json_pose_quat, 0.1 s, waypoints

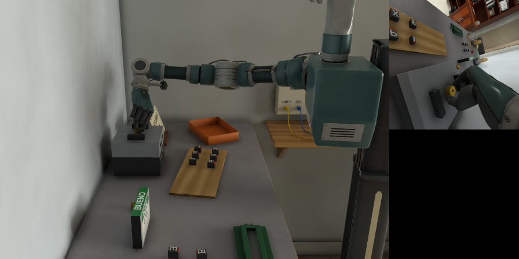R 670 -179 148, 32 25 -91, -61 79 0, 12, tips 16 27 124, 15 66 125, 6 44 65, -10 42 58, -22 41 53. Base. Camera 273 1168 690, 13 -92 -37, -99 -14 -1
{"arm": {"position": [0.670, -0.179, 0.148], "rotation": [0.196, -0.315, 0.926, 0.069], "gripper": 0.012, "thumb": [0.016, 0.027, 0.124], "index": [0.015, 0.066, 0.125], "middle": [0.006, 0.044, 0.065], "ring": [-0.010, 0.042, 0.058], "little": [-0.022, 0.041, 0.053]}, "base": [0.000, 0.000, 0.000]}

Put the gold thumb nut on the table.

{"arm": {"position": [0.670, -0.178, 0.160], "rotation": [0.196, -0.309, 0.928, 0.065], "gripper": 0.000, "thumb": [0.016, 0.032, 0.123], "index": [0.016, 0.060, 0.124], "ring": [-0.010, 0.042, 0.059], "little": [-0.021, 0.041, 0.053]}, "base": [0.000, 0.000, 0.001]}
